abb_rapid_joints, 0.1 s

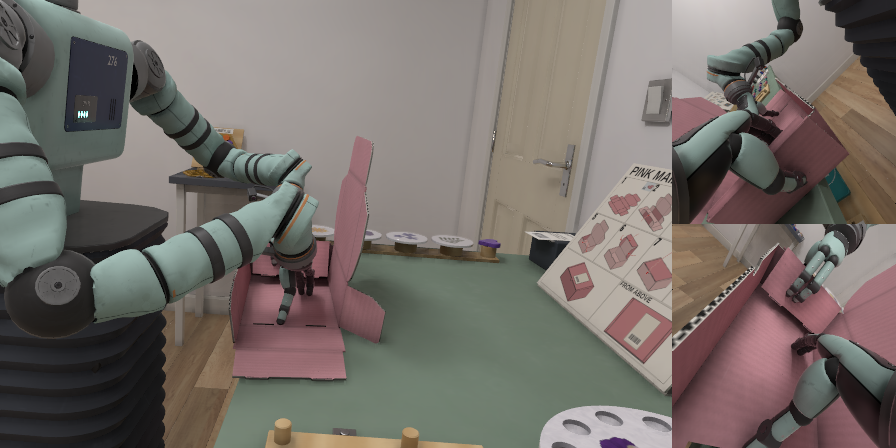R joints 30 21 -29 101 80 -91 -8, 426 -42 803, 1 2 -100, 20 98 2, 81, tips 12 -26 94, 17 103 95, 3 104 95. L joints 30 49 -39 113 101 -64 -25, 382 96 842, 2 -22 -97, -8 97 -22, 33, tips 12 -15 104, 18 -60 104, 4 -61 104. Torso joints 251. Base. Camera 479 -812 1117, 1 98 -21, 100 1 8
T_ROB_R: MoveAbsJ [30.0,21.3,-29.4,100.8,80.2,-91.3,-8.3], vmax, fine, tool0;
T_ROB_R: g_MoveTo 80.6;
T_ROB_R: Set_thumb [12.4,-25.5,94.0];
T_ROB_R: Set_index [17.3,102.9,95.2];
T_ROB_R: Set_middle [3.1,104.4,95.2];
T_ROB_L: MoveAbsJ [30.3,48.9,-39.2,113.3,100.9,-64.1,-25.0], vmax, fine, tool0;
T_ROB_L: g_MoveTo 32.9;
T_ROB_L: Set_thumb [12.0,-15.2,104.2];
T_ROB_L: Set_index [17.9,-60.2,104.4];
T_ROB_L: Set_middle [3.7,-61.1,103.8];
Set_torso [250.6];
Set_base [0.0,0.0,0.0];

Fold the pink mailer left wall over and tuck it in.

T_ROB_R: MoveAbsJ [30.4,21.1,-30.0,99.7,79.9,-91.8,-8.1], vmax, fine, tool0;
T_ROB_R: Set_thumb [13.4,-5.5,103.0];
T_ROB_R: Set_index [17.3,89.9,100.1];
T_ROB_R: Set_middle [3.2,97.4,97.2];
T_ROB_L: MoveAbsJ [31.3,49.1,-39.8,113.2,99.6,-64.6,-22.4], vmax, fine, tool0;
T_ROB_L: g_MoveTo 12.7;
T_ROB_L: Set_thumb [16.0,-51.2,91.2];
T_ROB_L: Set_index [16.9,-43.2,99.4];
T_ROB_L: Set_middle [3.7,-53.1,101.8];
Set_base [0.0,-0.1,0.0];
